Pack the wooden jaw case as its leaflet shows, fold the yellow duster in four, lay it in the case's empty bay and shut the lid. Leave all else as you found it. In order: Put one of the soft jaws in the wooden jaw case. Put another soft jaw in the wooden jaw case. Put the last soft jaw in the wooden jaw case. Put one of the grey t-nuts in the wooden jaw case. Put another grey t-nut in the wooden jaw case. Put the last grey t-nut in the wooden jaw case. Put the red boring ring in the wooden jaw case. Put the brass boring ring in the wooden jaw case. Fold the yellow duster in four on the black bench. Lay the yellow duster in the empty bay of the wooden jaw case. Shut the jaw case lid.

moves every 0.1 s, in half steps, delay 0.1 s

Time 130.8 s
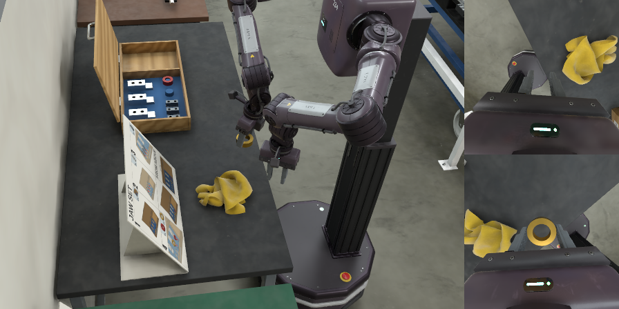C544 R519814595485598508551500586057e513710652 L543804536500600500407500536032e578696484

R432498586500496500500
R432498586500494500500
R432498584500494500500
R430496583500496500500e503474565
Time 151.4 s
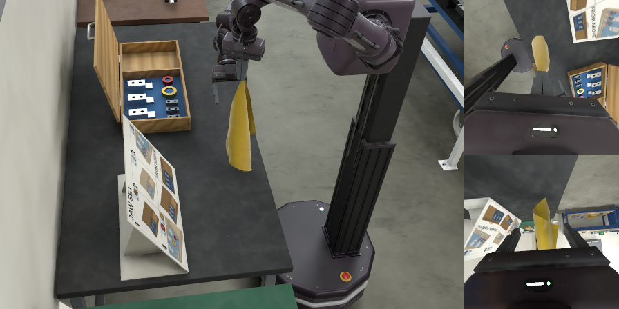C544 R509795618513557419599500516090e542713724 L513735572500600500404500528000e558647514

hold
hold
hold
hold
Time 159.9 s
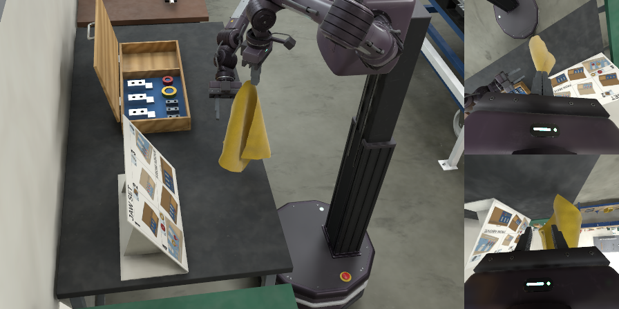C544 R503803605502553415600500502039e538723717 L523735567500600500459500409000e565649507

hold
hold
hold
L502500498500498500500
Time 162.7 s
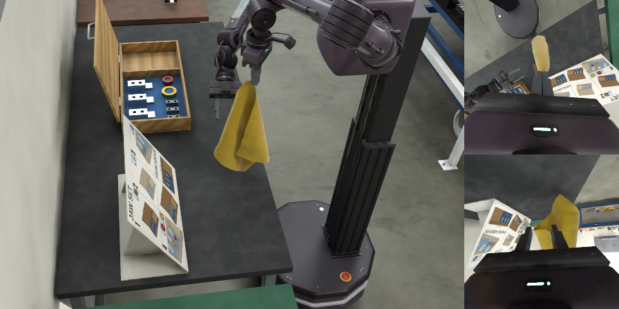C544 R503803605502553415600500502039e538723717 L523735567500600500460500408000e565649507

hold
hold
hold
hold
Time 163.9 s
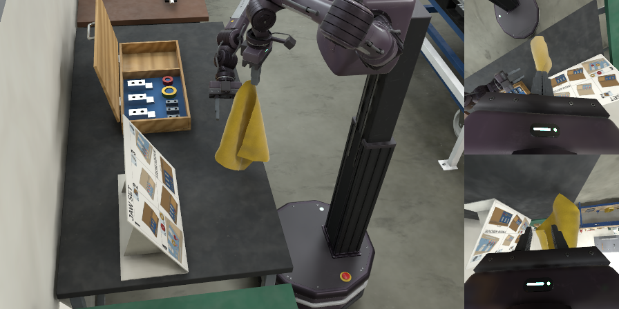C544 R503803605502553415600500502039e538723717 L523735567500600500460500408000e565649507

hold
hold
hold
hold
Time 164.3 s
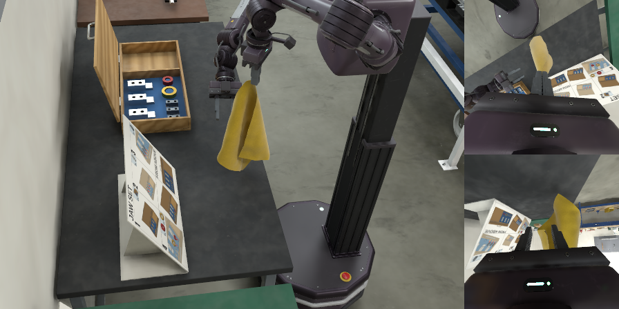C544 R503803605502553415600500502039e538723717 L523735567500600500460500408000e565649507

hold
hold
hold
hold
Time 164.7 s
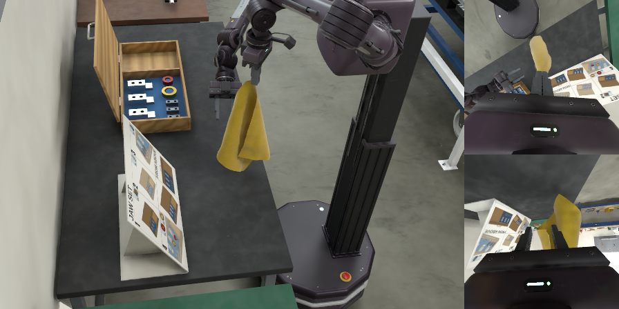C544 R503803605502553415600500502039e538723717 L523735567500600500460500408000e565649507

hold
hold
hold
hold
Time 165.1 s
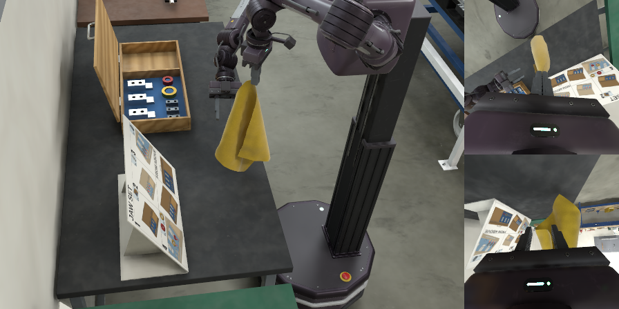C544 R503803605502553415600500502039e538723717 L523735567500600500460500408000e565649507

hold
hold
hold
hold
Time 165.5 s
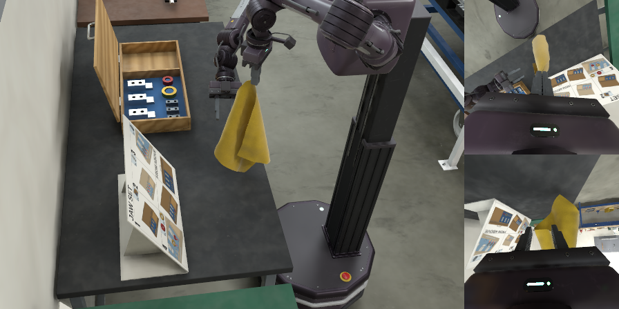C544 R503803605502553415600500502039e538723717 L523735567500600500460500408000e565649507

hold
hold
hold
hold
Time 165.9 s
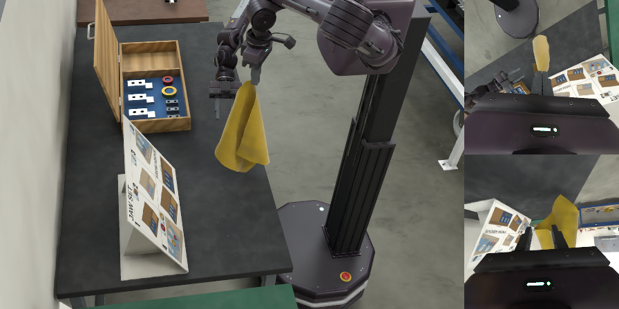C544 R503803605502553415600500502039e538723717 L523735567500600500460500408000e565649507

hold
hold
hold
hold
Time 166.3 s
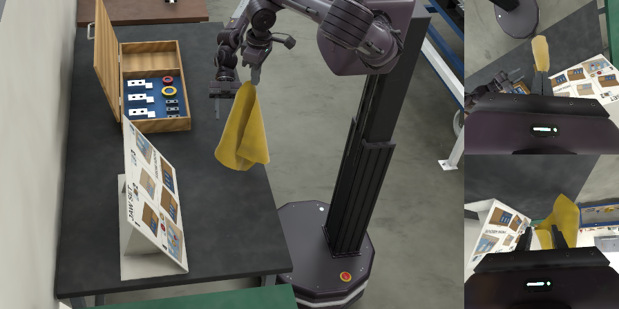C544 R503803605502553415600500502039e538723717 L523735567500600500460500408000e565649507

hold
hold
hold
hold
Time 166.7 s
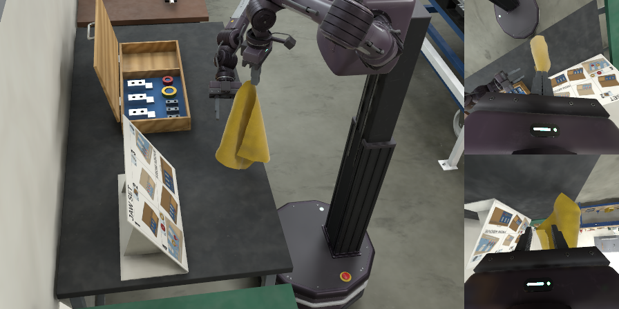C544 R503803605502553415600500502039e538723717 L523735567500600500460500408000e565649507

hold
hold
hold
hold
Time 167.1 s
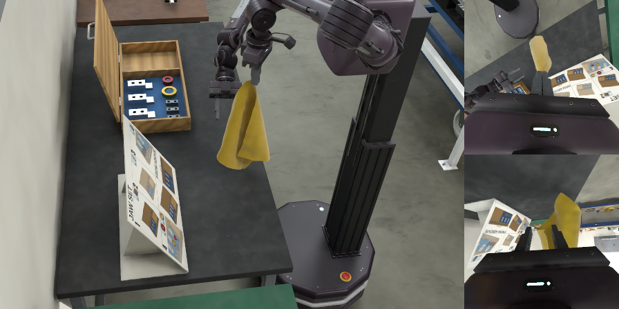C544 R503803605502553415600500502039e538723717 L523735567500600500460500408000e565649507

hold
hold
hold
hold
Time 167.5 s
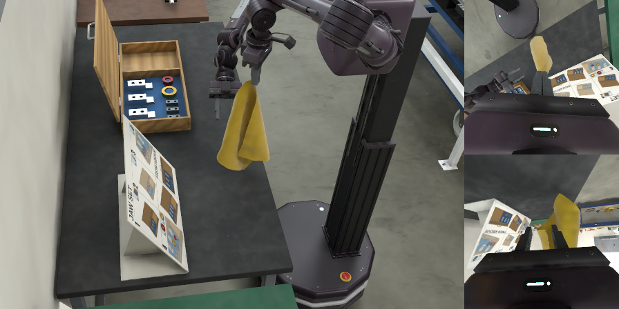C544 R503803605502553415600500502039e538723717 L523735567500600500460500408000e565649507

hold
hold
hold
hold
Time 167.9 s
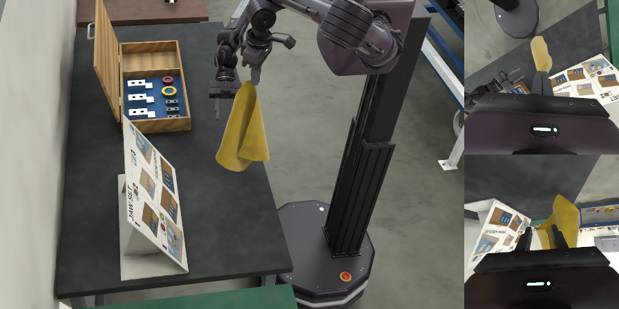C544 R503803605502553415600500502039e538723717 L523735567500600500460500408000e565649507

hold
hold
hold
hold
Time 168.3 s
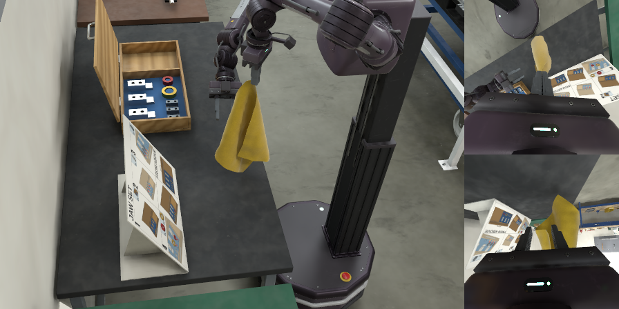C544 R503803605502553415600500502039e538723717 L523735567500600500460500408000e565649507

hold
hold
hold
hold
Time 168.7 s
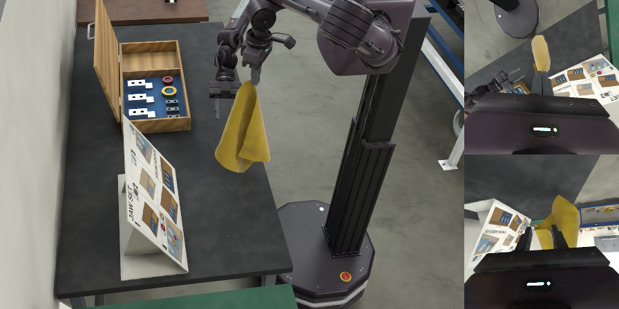C544 R503803605502553415600500502039e538723717 L523735567500600500460500408000e565649507

hold
hold
hold
hold
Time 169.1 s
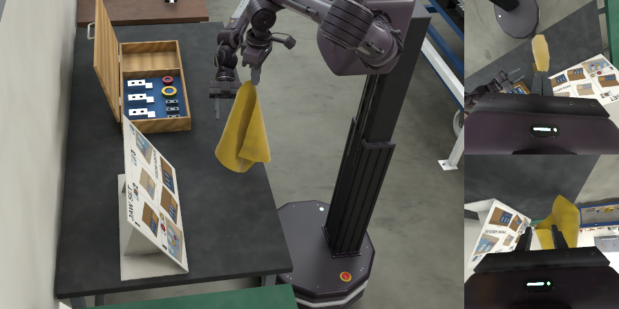C544 R503803605502553415600500502039e538723717 L523735567500600500460500408000e565649507

hold
hold
hold
hold
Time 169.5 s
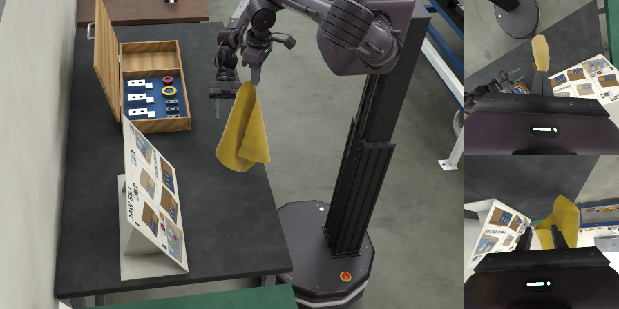C544 R503803605502553415600500502039e538723717 L523735567500600500460500408000e565649507

hold
hold
hold
hold
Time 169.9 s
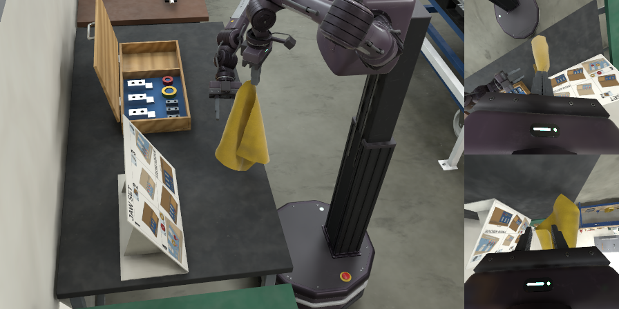C544 R503803605502553415600500502039e538723717 L523735567500600500460500408000e565649507

hold
hold
hold
hold
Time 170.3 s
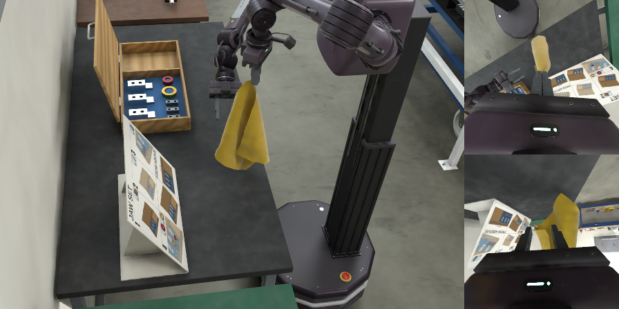C544 R503803605502553415600500502039e538723717 L523735567500600500460500408000e565649507

hold
hold
hold
hold
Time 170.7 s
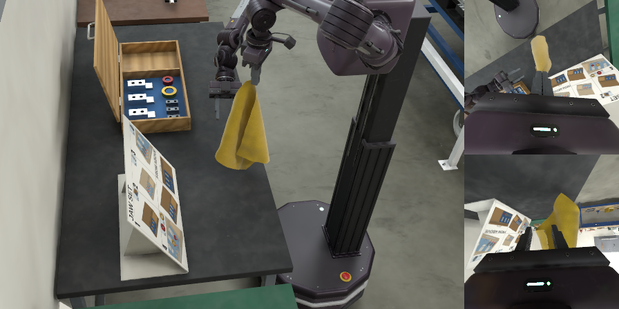C544 R503803605502553415600500502039e538723717 L523735567500600500460500408000e565649507

hold
hold
hold
hold
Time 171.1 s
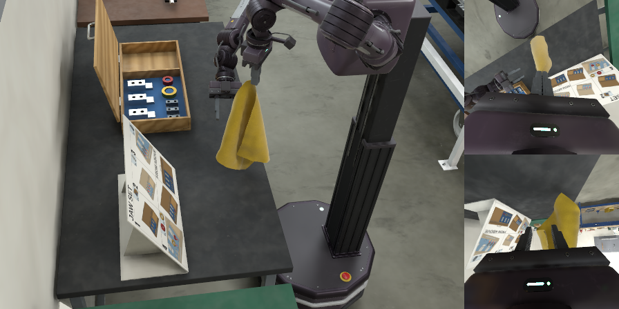C544 R503803605502553415600500502039e538723717 L523735567500600500460500408000e565649507

hold
hold
hold
hold
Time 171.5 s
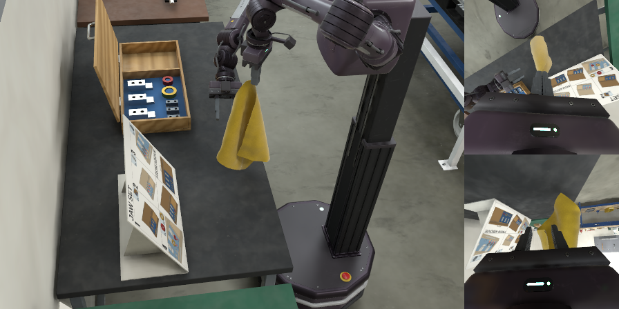C544 R503803605502553415600500502039e538723717 L523735567500600500460500408000e565649507

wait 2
R506496489498506500500
R507492477496516499500
R512486459496532501500e512520498
R513482445494544503500e515530492
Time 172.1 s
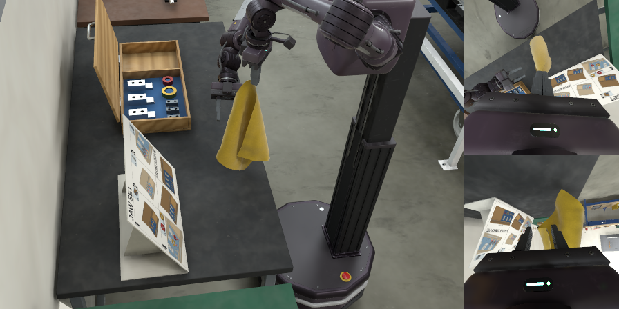C544 R504802601494552415600500493039e539724717 L523735567500600500460500408000e565649507

R514482439494546503500
R512486439494544501500
R500498441496532501500
R489512444498518502500
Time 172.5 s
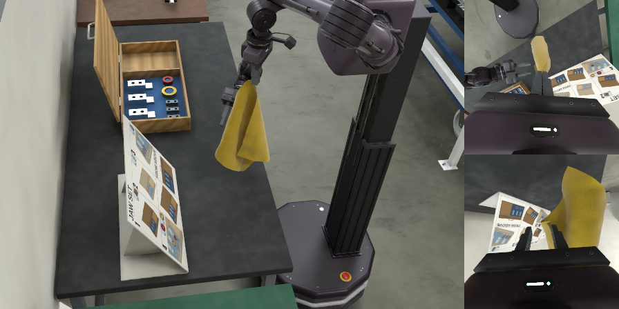C544 R506799588466548419592500462039e542733714 L523735567500600500460500408000e565648507

R484520451498508500500
R485520462
R489514474
R496508485500500502460
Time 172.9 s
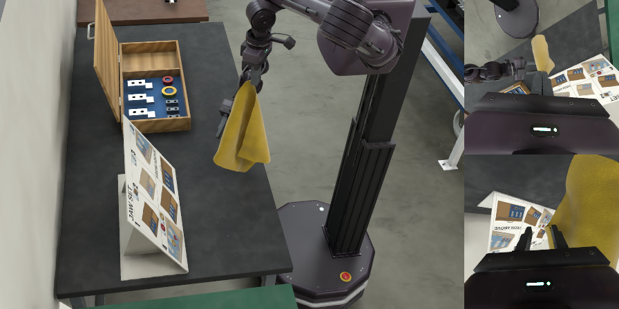C544 R502803578462547421590500456039e541741704 L523735567500600500460500408000e565648507

R501502494
R502500498500500500500
hold
hold
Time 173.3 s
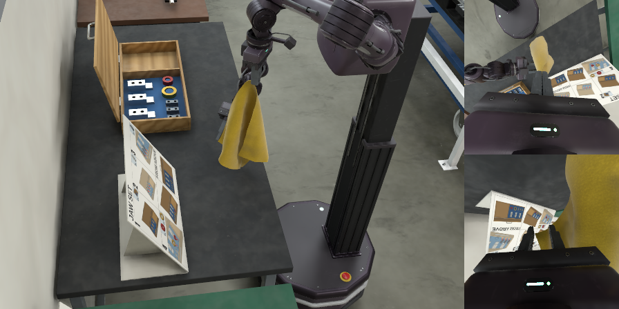C544 R502804577461547421590500456024e540742701 L523735567500600500460500409000e565648507

hold
hold
hold
hold
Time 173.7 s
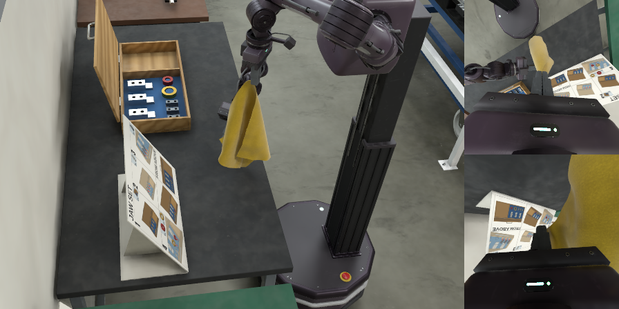C544 R502804576461547421590500456000e540742701 L523735567500600500460500408000e565648507

hold
hold
hold
hold
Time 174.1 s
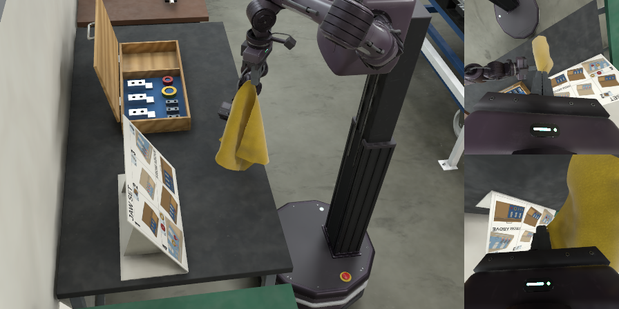C544 R502804577461547421590500456000e540742701 L523735567500600500460500409000e565648507

hold
hold
hold
hold
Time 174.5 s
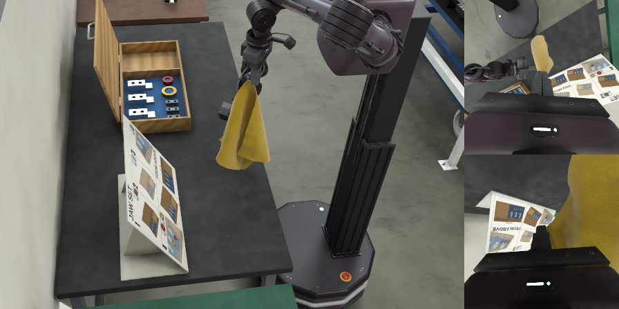C544 R502804577461547421590500456000e540742701 L523735567500600500460500408000e565648507

hold
hold
hold
hold
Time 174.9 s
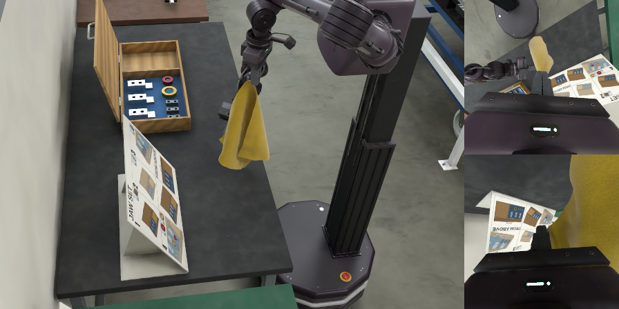C544 R502804577461547421590500456000e540742701 L523735567500600500460500408000e565648507

hold
hold
hold
hold
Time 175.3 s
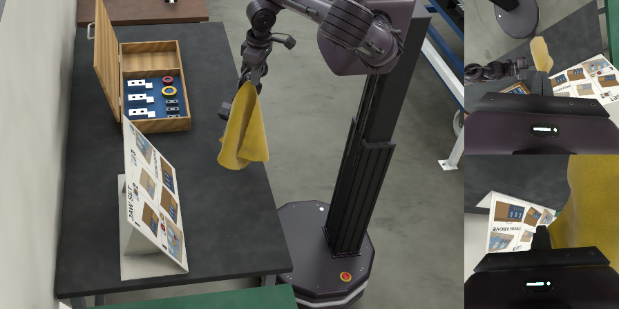C544 R502804577461547421590500456000e540742701 L523735567500600500460500408000e565648507

hold
hold
hold
hold
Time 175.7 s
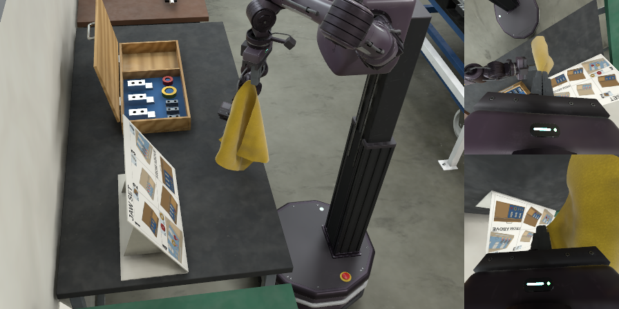C544 R502804577461547421590500456000e540742701 L523735567500600500460500408000e565648507

hold
hold
hold
hold
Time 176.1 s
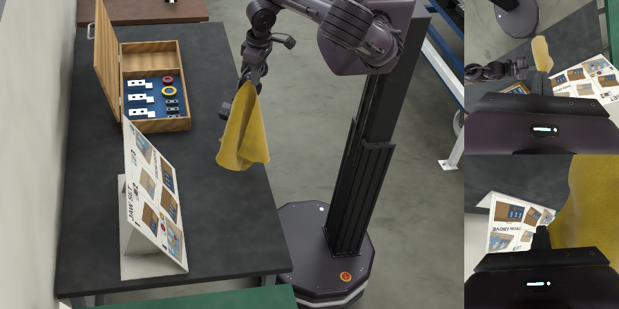C544 R502804577461547421590500456000e540742701 L523735567500600500460500408000e565648507

hold
hold
hold
hold
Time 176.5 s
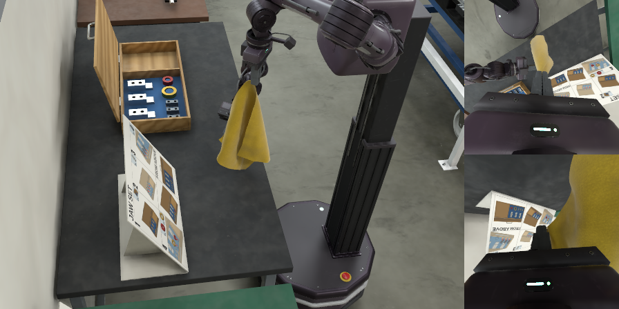C544 R502804577461547421590500456000e540742701 L523735567500600500460500408000e565648507

hold
hold
hold
hold
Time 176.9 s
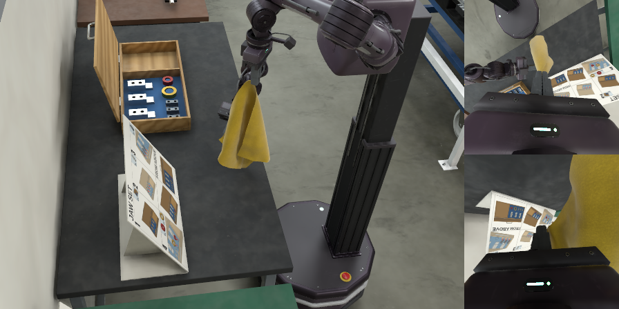C544 R502804577461547421590500456000e540742701 L523735567500600500460500408000e565648507

hold
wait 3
R506494513500496500540
R510488528500488500540
R514484546500472500540e488454541
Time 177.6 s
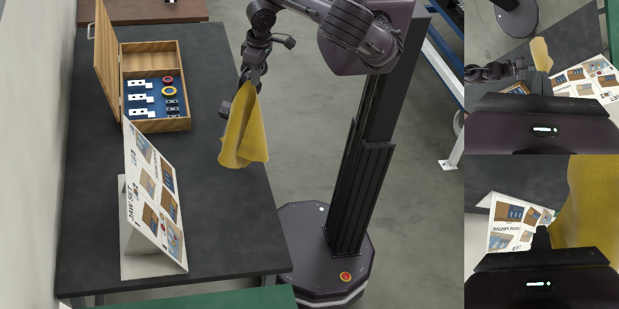C544 R502803578463547420591500459000e540741702 L523735567500600500460500408000e565648507

R514484560502460500540e482440546
R506490557504454501538
R502494545504454499500
R500498532502462498500
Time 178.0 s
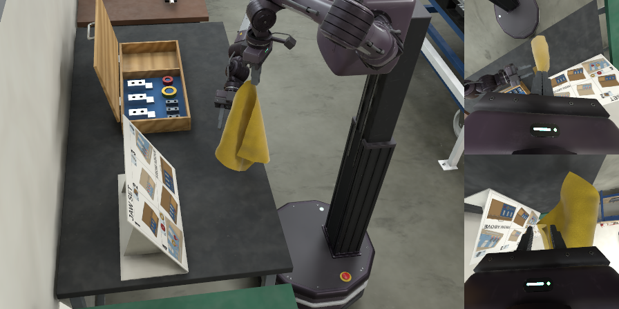C544 R504801590488549413599501487042e538731711 L523735567500600500460500408000e565649507

R501500524502470498500
R502498514502478500500
R501496508502486500500
R501498506
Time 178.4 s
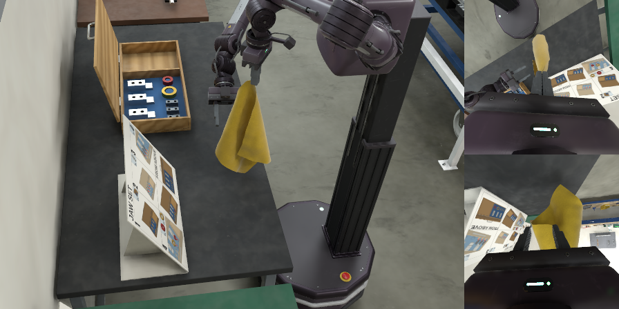C544 R504801595506550414600500507044e534725711 L523735567500600500460500408000e565649507

R504500503
hold
hold
hold
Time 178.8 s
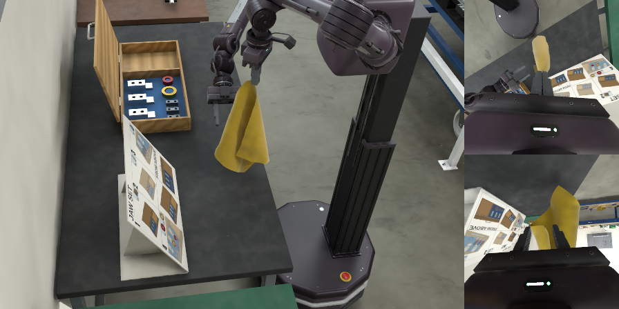C544 R504801595508550414600500509044e533725711 L523735567500600500460500408000e565649507

hold
hold
R502500498
hold
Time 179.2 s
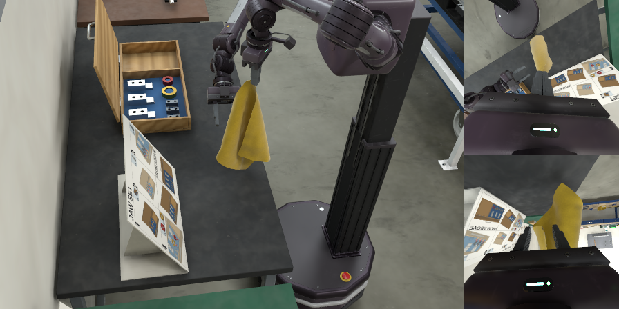C544 R504801595508550414600500509044e533725711 L523735567500600500460500408000e565649507

hold
hold
hold
hold
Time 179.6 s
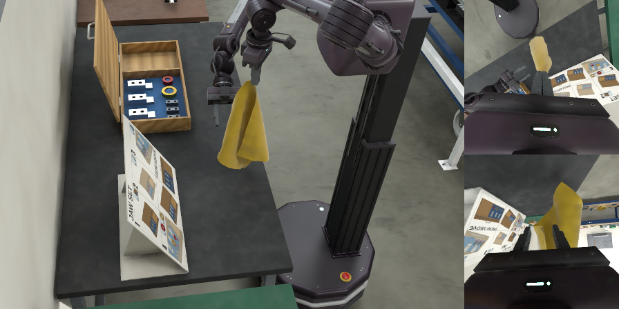C544 R504801595508550414600500509044e533725711 L523735567500600500460500408000e565649507

hold
hold
hold
hold
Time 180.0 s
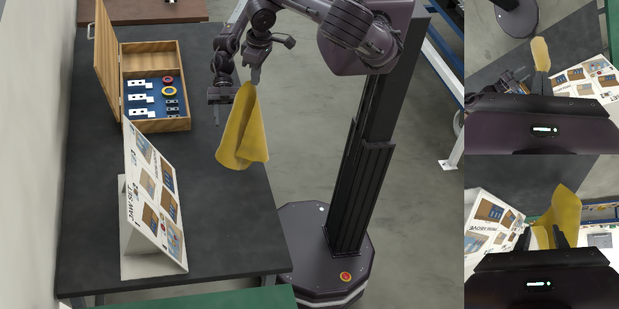C544 R504801595508550414600500509044e533725711 L523735567500600500460500408000e565649507

hold
hold
hold
hold
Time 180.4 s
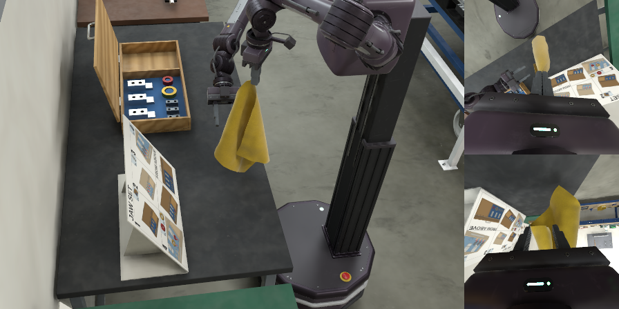C544 R504801595508550414600500509044e533725711 L523735567500600500460500408000e565649507

hold
hold
hold
hold
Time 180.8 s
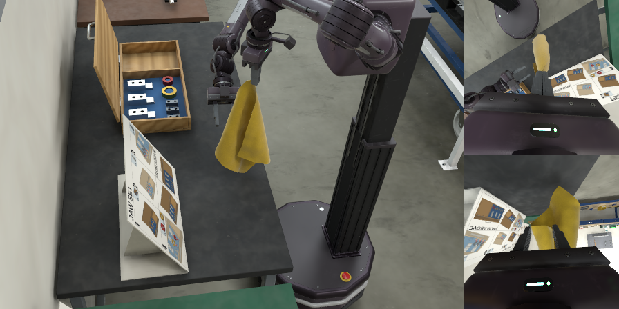C544 R504801595508550414600500509044e533725711 L523735567500600500460500408000e565649507

hold
hold
hold
hold
